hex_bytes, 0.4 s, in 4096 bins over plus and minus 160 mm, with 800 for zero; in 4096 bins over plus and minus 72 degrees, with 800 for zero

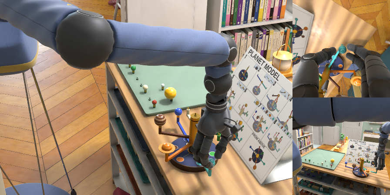R 192 936 1149, 0 100 0, -76 0 -65, 30, tips 0 -27 176, 15 26 178, -15 26 178. Base. Camera 1047, 0 53 85, 100 1 0

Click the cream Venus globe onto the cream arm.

7457B84C9800800800CB5800800800800800800800800800800800800
